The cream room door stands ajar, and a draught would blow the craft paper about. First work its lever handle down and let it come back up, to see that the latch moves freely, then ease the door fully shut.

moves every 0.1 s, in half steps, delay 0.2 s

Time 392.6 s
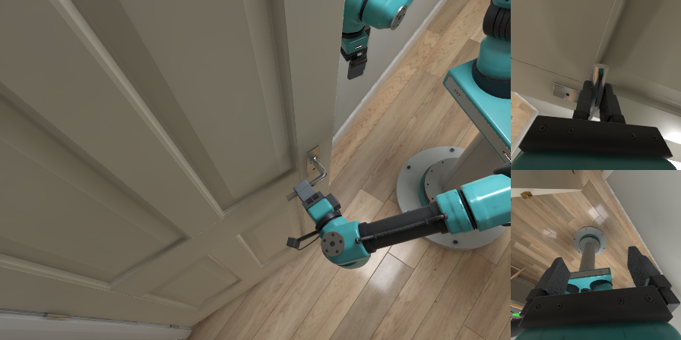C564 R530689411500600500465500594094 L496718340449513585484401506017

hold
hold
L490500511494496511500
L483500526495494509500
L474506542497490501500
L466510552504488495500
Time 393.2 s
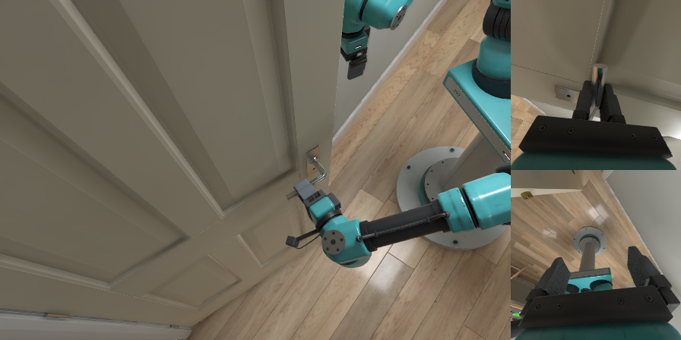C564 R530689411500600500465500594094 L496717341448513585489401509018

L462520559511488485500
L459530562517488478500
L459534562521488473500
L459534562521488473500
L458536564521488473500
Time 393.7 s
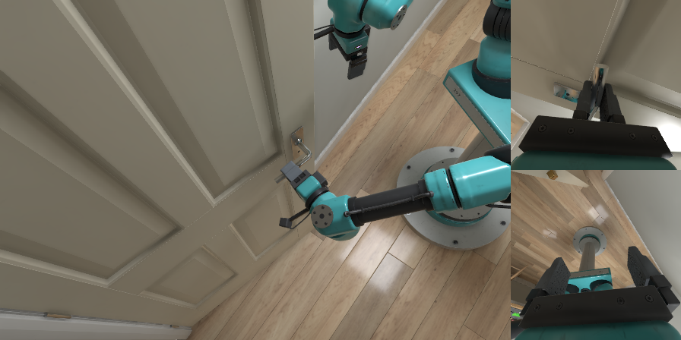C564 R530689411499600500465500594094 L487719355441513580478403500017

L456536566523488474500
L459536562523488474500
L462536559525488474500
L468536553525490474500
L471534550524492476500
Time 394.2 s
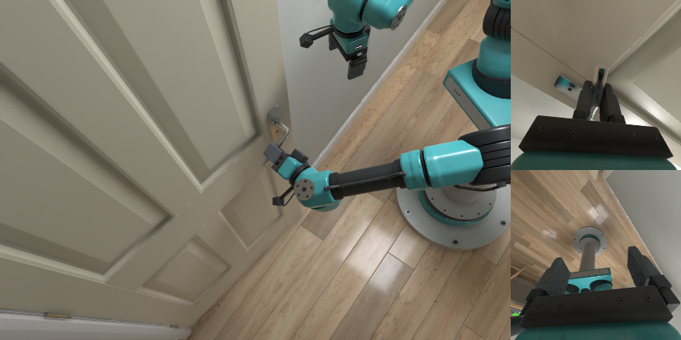C564 R530689411499600500465500594094 L475724373434512575457413476017

L476530543519492481500
L480528538514494483500
L483522528507494490500
L484520522
L486518518501496496500
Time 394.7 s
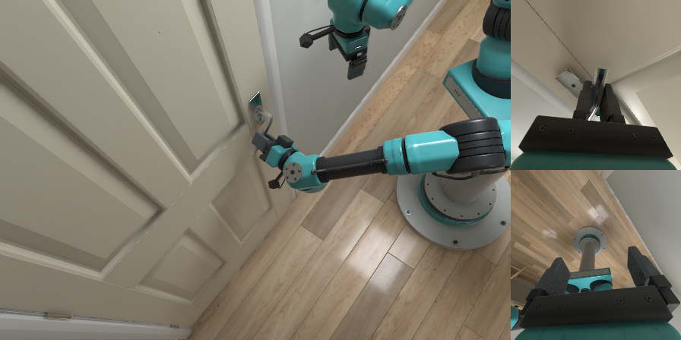C564 R530689411499600500465500594094 L467728385430509571446428456017

L489518515
L495518509
L498518508
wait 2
L494514504491498501500
L490508499482498511500
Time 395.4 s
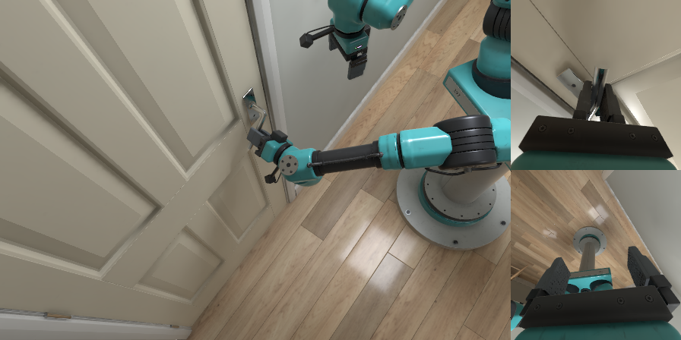C564 R530689411499600500465500594094 L464728388428508569447429454017

L489502496474498515500
L487500496471498518500
L485498495470498520500
L485496495470498520500
L485494495470498520500
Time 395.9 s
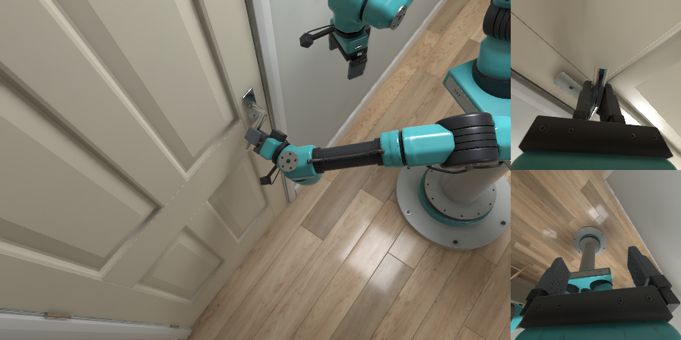C564 R530689411499600500465500594094 L462725387427510567458415467017

L485494495470498520500
L485492495470498520500
L485492495470496520500
L485492495473496519500
L487496496476496515500
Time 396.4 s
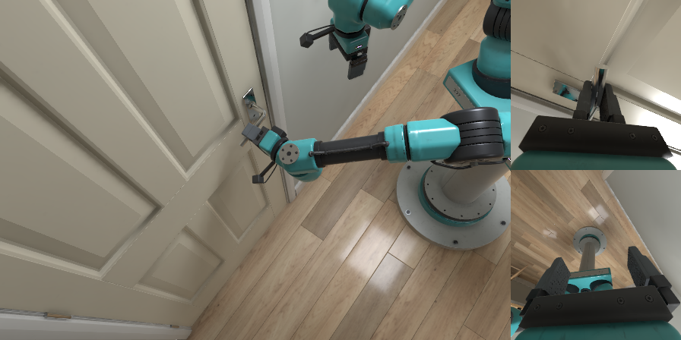C564 R530689411499600500465500594094 L461719385425512565478403492017

L493500489484498510500
L499500483489500509500
L501498484
R500500500 L499498485491500508500
hold
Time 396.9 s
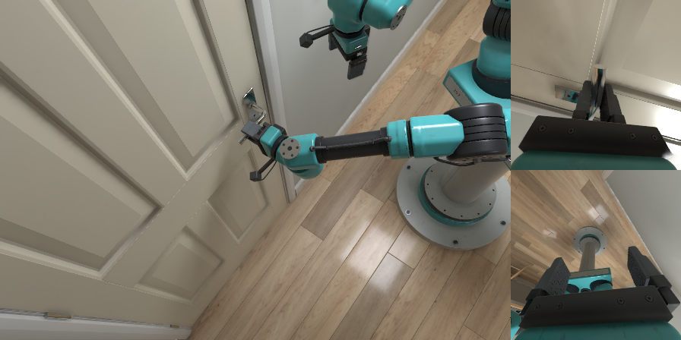C564 R530689411500600500465500594094 L462718385424514563486401505018

hold
L499498485493500508514
hold
hold
R500500500 L500504500
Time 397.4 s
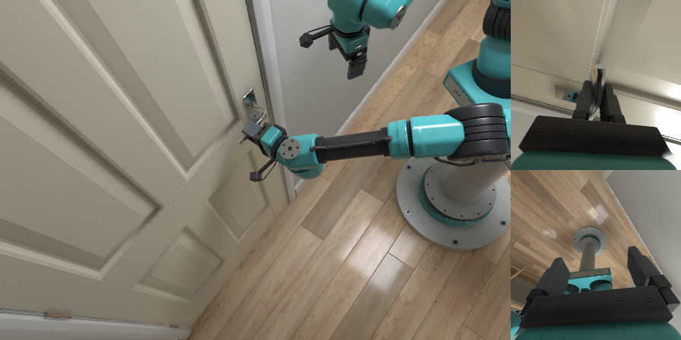C564 R530689411500600500465500594094 L462718385424514563486401506019

L502502501497500501540
L510500489497500501540
L522496471499500502540
L531494443500500500540
R500500500 L536488419500500500536
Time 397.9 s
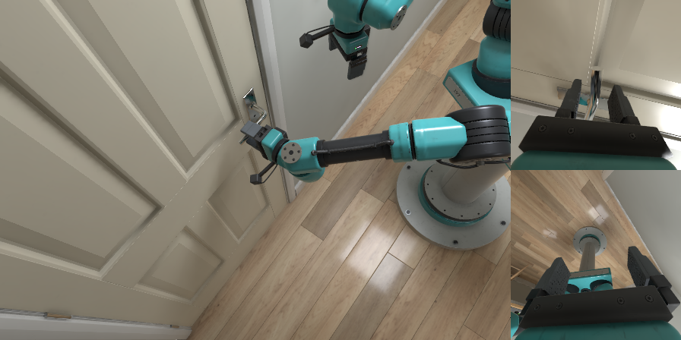C564 R530689411500600500465500594094 L463717382423514563489401509050

L537488405
L534488408
L528490425
L522492444
L512498470
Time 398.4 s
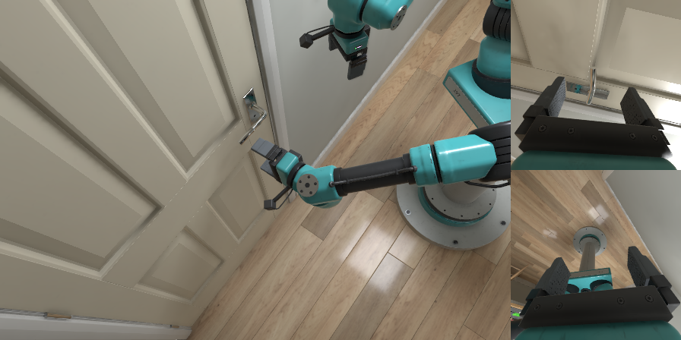C564 R530689411500600500465500594094 L472714361423513562490401509094

hold
R499500502
hold
hold
hold
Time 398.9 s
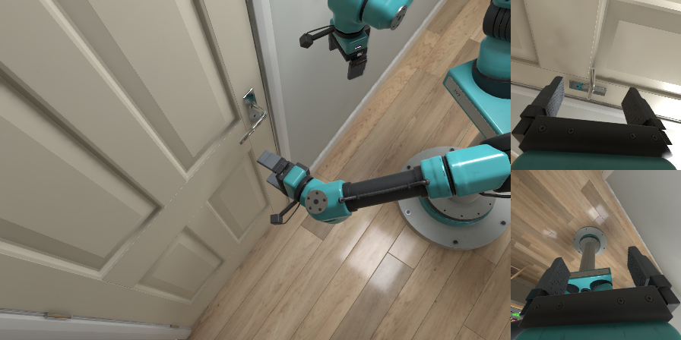C564 R530689411500600500465500594094 L475713353423514562490401509094

hold
hold
hold
hold
hold
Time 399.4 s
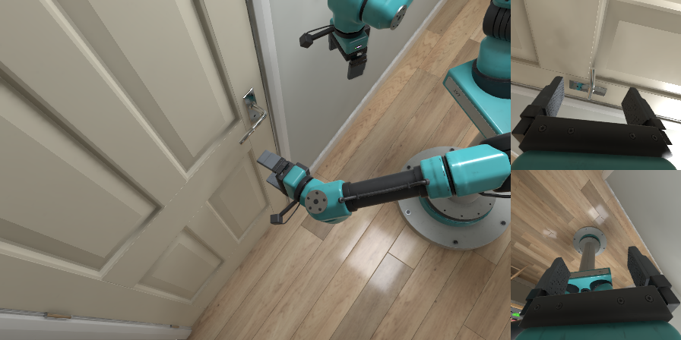C564 R530689411500600500465500594094 L475713353423514562490401509094

done
